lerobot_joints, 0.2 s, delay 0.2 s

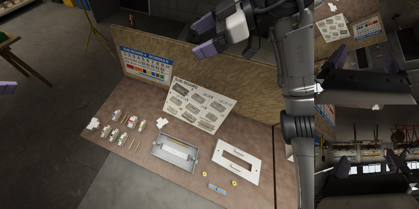R joints 79 25 -40 89 -83 89 -28, 568 -72 694, 9 75 -65, -99 4 -10, 94. L joints 18 82 22 123 -85 88 -13, 405 435 671, 62 -22 -75, 62 72 31, 94. Torso joints 648. Base. Head 7 60. Camera 226 8 900, 50 6 -86, 12 -99 0
{"right_j1.pos": 79.3, "right_j2.pos": 25.1, "right_j3.pos": -39.9, "right_j4.pos": 89.0, "right_j5.pos": -82.6, "right_j6.pos": 89.1, "right_j7.pos": -27.9, "right_grip.pos": 100, "left_j1.pos": 18.0, "left_j2.pos": 82.1, "left_j3.pos": 21.8, "left_j4.pos": 122.8, "left_j5.pos": -85.4, "left_j6.pos": 87.6, "left_j7.pos": -13.0, "left_grip.pos": 100, "t1.pos": 647.7, "forward.pos": 0.0, "left.pos": 0.0, "turn_left.pos": 0.0, "pan.pos": 6.7, "tilt.pos": 59.8}

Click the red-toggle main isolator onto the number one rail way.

{"right_j1.pos": 79.2, "right_j2.pos": 25.2, "right_j3.pos": -39.9, "right_j4.pos": 89.3, "right_j5.pos": -82.6, "right_j6.pos": 89.0, "right_j7.pos": -27.8, "right_grip.pos": 100, "left_j1.pos": 17.9, "left_j2.pos": 82.2, "left_j3.pos": 21.9, "left_j4.pos": 122.9, "left_j5.pos": -85.3, "left_j6.pos": 87.9, "left_j7.pos": -12.9, "left_grip.pos": 100, "t1.pos": 647.6, "forward.pos": 83.7, "left.pos": -24.9, "turn_left.pos": 11.3, "pan.pos": 6.7, "tilt.pos": 59.8}
